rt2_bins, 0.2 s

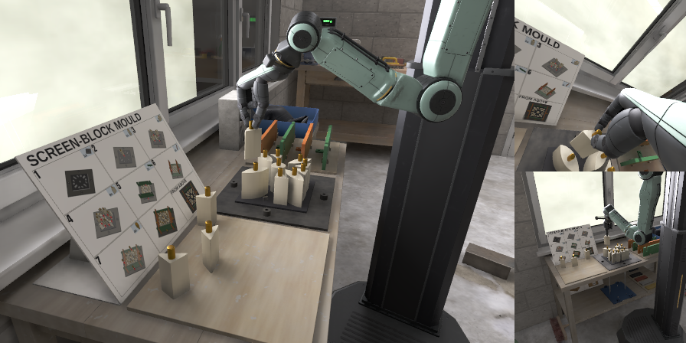R 263 -430 228, 0 -5 -100, -19 -98 5, 0, tips 20 43 148, 22 69 150, 8 54 76, -13 52 68. Base. Camera 1012 54 466, -78 -48 -40, -53 84 2

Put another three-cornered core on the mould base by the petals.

0 115 123 117 128 128 127 255 128 128 128 128 128 128 128 128 128 128 128 128 128 128 128
